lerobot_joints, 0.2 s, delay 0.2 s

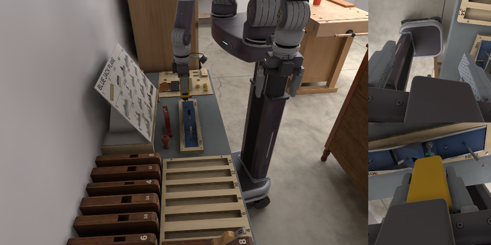R joints -44 38 32 88 1 23 55, 340 87 184, -1 0 -100, -20 -98 0, 46. L joints 75 6 23 127 1 25 -1, 131 444 322, 0 -1 -100, 96 -28 0, 94. Torso joints 932. Base. Camera 543 998 716, -16 -77 -62, -97 24 -5
{"right_j1.pos": -44.2, "right_j2.pos": 38.2, "right_j3.pos": 31.8, "right_j4.pos": 87.9, "right_j5.pos": 1.2, "right_j6.pos": 22.6, "right_j7.pos": 54.8, "right_grip.pos": 49, "left_j1.pos": 74.7, "left_j2.pos": 5.5, "left_j3.pos": 23.4, "left_j4.pos": 126.8, "left_j5.pos": 0.7, "left_j6.pos": 24.8, "left_j7.pos": -1.5, "left_grip.pos": 100, "t1.pos": 931.7, "forward.pos": 0.0, "left.pos": 0.0, "turn_left.pos": 0.0}

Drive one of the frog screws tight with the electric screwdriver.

{"right_j1.pos": -44.2, "right_j2.pos": 37.8, "right_j3.pos": 31.8, "right_j4.pos": 88.2, "right_j5.pos": 1.2, "right_j6.pos": 22.8, "right_j7.pos": 54.8, "right_grip.pos": 39, "left_j1.pos": 74.8, "left_j2.pos": 5.5, "left_j3.pos": 23.4, "left_j4.pos": 126.8, "left_j5.pos": 0.7, "left_j6.pos": 24.7, "left_j7.pos": -1.5, "left_grip.pos": 100, "t1.pos": 931.8, "forward.pos": 0.0, "left.pos": -0.1, "turn_left.pos": 0.0}
